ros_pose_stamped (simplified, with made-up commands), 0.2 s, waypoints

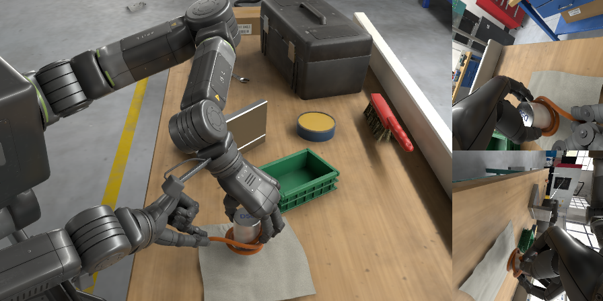R 460 216 909, 49 64 -59, -80 60 0, 0, tips 14 37 126, 16 54 126, 6 45 62, -10 43 56, -22 42 51. L 505 301 900, -12 22 -97, -98 -19 8, 49, tips 14 -6 124, 24 -71 127, 7 -70 128, -11 -43 56, -22 -42 51. Camera 886 -175 1503, -56 59 -58, 73 68 0
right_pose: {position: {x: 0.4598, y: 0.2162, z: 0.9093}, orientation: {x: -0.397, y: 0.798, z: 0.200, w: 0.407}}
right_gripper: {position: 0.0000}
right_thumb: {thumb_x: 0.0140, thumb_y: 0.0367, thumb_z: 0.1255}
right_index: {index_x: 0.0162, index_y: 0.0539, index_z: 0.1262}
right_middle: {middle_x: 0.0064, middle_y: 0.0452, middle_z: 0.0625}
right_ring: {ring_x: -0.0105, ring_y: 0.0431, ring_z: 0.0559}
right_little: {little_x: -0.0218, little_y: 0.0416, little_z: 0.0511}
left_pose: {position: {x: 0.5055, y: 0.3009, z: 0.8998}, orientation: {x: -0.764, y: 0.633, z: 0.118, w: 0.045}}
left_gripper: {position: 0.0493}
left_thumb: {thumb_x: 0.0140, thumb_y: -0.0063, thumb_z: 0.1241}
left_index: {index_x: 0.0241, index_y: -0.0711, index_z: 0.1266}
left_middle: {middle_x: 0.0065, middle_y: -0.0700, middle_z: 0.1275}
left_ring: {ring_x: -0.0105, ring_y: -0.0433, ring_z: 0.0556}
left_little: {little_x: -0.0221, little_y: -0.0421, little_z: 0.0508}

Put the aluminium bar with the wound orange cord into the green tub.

right_pose: {position: {x: 0.4590, y: 0.2266, z: 0.9333}, orientation: {x: -0.398, y: 0.793, z: 0.208, w: 0.412}}
right_gripper: {position: 0.0005}
right_thumb: {thumb_x: 0.0159, thumb_y: 0.0540, thumb_z: 0.1196}
right_index: {index_x: 0.0188, index_y: 0.0382, index_z: 0.1208}
right_middle: {middle_x: 0.0064, middle_y: 0.0444, middle_z: 0.0630}
right_ring: {ring_x: -0.0107, ring_y: 0.0434, ring_z: 0.0556}
right_little: {little_x: -0.0214, little_y: 0.0415, little_z: 0.0511}
left_pose: {position: {x: 0.5032, y: 0.3110, z: 0.9234}, orientation: {x: -0.764, y: 0.633, z: 0.119, w: 0.044}}
left_gripper: {position: 0.0344}
left_thumb: {thumb_x: 0.0180, thumb_y: -0.0483, thumb_z: 0.1151}
left_index: {index_x: 0.0211, index_y: -0.0475, index_z: 0.1196}
left_middle: {middle_x: 0.0053, middle_y: -0.0464, middle_z: 0.1173}
left_ring: {ring_x: -0.0103, ring_y: -0.0430, ring_z: 0.0555}
left_little: {little_x: -0.0215, little_y: -0.0413, little_z: 0.0511}
